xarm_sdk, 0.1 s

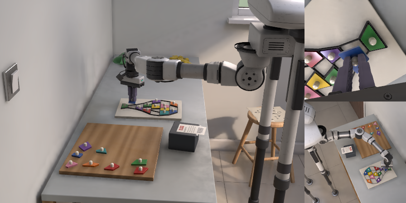R 709 -440 57, -1 0 -100, 88 -48 -1, 11. Base. Camera 579 1520 851, 2 -92 -38, -100 -2 2
arm.set_servo_cartesian([709.3, -440.5, 57.4, -179.5, 0.1, 61.2])
arm.set_gripper_position(86)
base.move(0.0, 0.0, 0.0)

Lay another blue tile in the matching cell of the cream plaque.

arm.set_servo_cartesian([710.2, -440.1, 49.9, -179.5, 0.1, 61.1])
arm.set_gripper_position(47)
base.move(0.1, 0.0, 0.0)
